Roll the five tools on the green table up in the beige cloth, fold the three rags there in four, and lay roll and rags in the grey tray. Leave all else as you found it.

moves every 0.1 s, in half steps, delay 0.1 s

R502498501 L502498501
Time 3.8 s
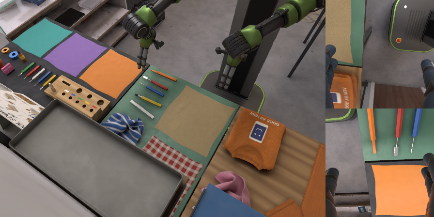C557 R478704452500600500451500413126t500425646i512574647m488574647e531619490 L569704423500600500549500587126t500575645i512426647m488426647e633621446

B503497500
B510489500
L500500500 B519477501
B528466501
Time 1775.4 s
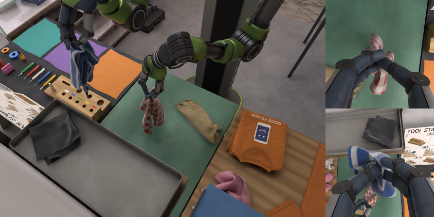C557 R442605364473581447414504550000t500495646i512510647m488508647e466636437 L482677377476594474416494554000t500505644i512500645m488494647e576663424

hold
hold
hold
hold
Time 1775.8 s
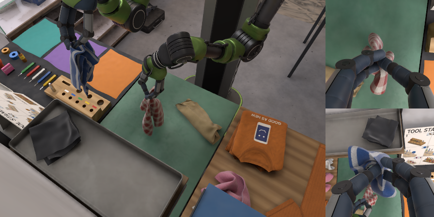C557 R442605364473581447414504550000t500495646i512510647m488508647e466636437 L482677377476594474416494554000t500505644i512500645m488494647e576663424

hold
hold
hold
hold
hold
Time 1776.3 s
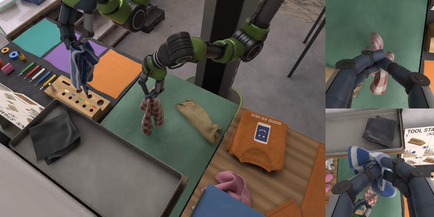C557 R442605364473581447414504550000t500495646i512510647m488508647e466636437 L482677377476594474416494554000t500505644i512500645m488494647e576663424

hold
hold
hold
hold
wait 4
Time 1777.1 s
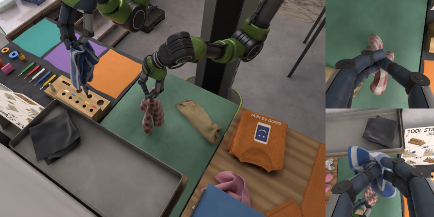C557 R442605364473581447414504550000t500495646i512510647m488508647e466636437 L482677377476594474416494554000t500505644i512500645m488494647e576663424

hold
hold
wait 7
L497512490503500500500
L493526480506500499500
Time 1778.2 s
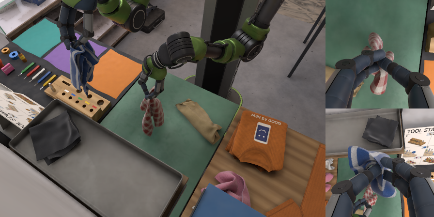C557 R442605364473581447414504550000t500495646i512510647m488508647e466636437 L482677376476594474416494554000t500505644i512500645m488494647e576663424

L489536472507500498500
L490538470507500498500
L492536471507500498500
L495534471508500499500
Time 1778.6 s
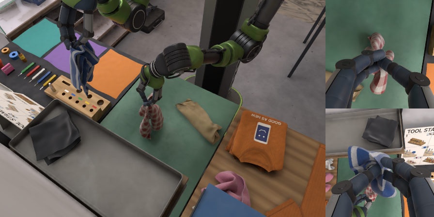C557 R442605364473581447414504550000t500495646i512510647m488508647e466636437 L480684371478595479416493554000t500505644i512500645m488494647e574662421

L495532471507502500500
L495532471506502502500
L496532469506502502500
L497530468505500504500
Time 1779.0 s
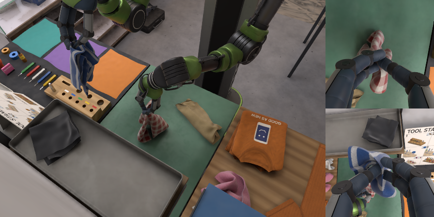C557 R442605364473581447414504550000t500495646i512510647m488508647e466636437 L479690366478596483416490554000t500505644i512500645m488494647e572660418

L499530469506502505500
L502530471506502505500
L506530472508502503500
L508530473506500502500
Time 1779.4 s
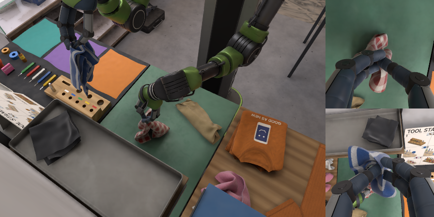C557 R442605364473581447414504550000t500495646i512510647m488508647e466636437 L478696361475596487417486554000t500505644i512500645m488494647e571659414

L511532476506500505500
L515532476508502506500
L521534476508502509500
L527534475508502509500
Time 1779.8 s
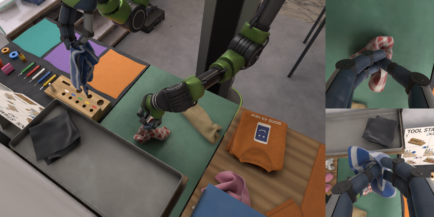C557 R442605364473581447414504550000t500495646i512510647m488508647e466636437 L480702356473596492418481554000t500505644i512500645m488494647e572658412

L529536475508502509500
L531534476510502507500
L531534476510502507500
L533534477510502507500
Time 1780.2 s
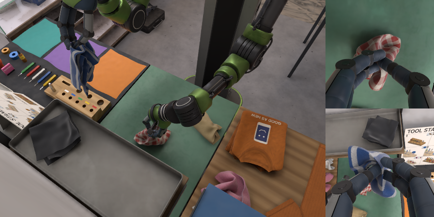C557 R442605364473581447414504550000t500495646i512510647m488508647e466636437 L485708352468595497420474554000t500505644i512500645m488494647e574658409

L533534477508502509500
L533532480508502509500
L532530481508502509500
L532530481507502508500
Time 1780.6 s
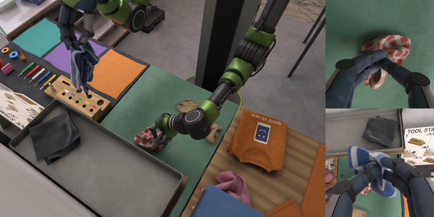C557 R442605364473581447414504550000t500495646i512510647m488508647e466636437 L490714348463593503422467553000t500505644i512500645m488494647e577658406

L532528481507502508500
L534528481507502508500
L534526481508502509500
L534526481508502509500
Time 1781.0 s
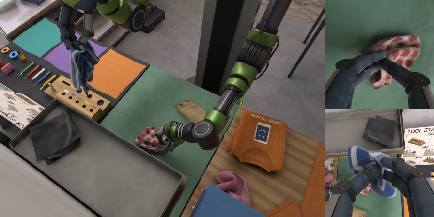C557 R442605364473581447414504550000t500495646i512510647m488508647e466636437 L496719345459591507424461553000t500505644i512500645m488494647e578656402

L533526483508502509500
L534526485507502508500
L534524485505502506500
L532520484505500506500
